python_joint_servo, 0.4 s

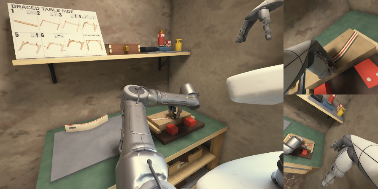R joints 137 79 -73 69 -80 112 -157, 470 -323 559, 0 0 -100, 100 0 0, 104, tips 9 -10 133, 25 112 135, 7 113 135, -11 113 131. L joints 103 22 -88 87 68 -86 108, 702 -100 97, 1 -2 -100, -95 -32 0, 4, tips 16 -36 134, 17 -65 135, 7 -48 68, -11 -47 60. Torso joints 592. Base. Camera -45 267 525, 93 -18 -32, -20 -98 -3
right.servo_j([2.394, 1.374, -1.278, 1.207, -1.403, 1.954, -2.732])
right.gripper.move(0.104)
right.move_thumb(0.009, -0.010, 0.133)
right.move_index(0.025, 0.112, 0.135)
right.move_middle(0.007, 0.113, 0.135)
right.move_ring(-0.011, 0.113, 0.131)
left.servo_j([1.802, 0.388, -1.528, 1.525, 1.195, -1.494, 1.885])
left.gripper.move(0.004)
left.move_thumb(0.016, -0.036, 0.134)
left.move_index(0.017, -0.065, 0.135)
left.move_middle(0.007, -0.048, 0.068)
left.move_ring(-0.011, -0.047, 0.060)
torso.move(0.592)
base.move(0.000, 0.000, 0.000)

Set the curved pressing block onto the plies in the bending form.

right.servo_j([2.394, 1.373, -1.279, 1.206, -1.403, 1.954, -2.731])
left.servo_j([1.801, 0.383, -1.533, 1.501, 1.193, -1.490, 1.861])
left.gripper.move(0.000)
left.move_thumb(0.020, -0.077, 0.113)
left.move_index(0.025, -0.025, 0.112)
left.move_ring(-0.011, -0.046, 0.061)
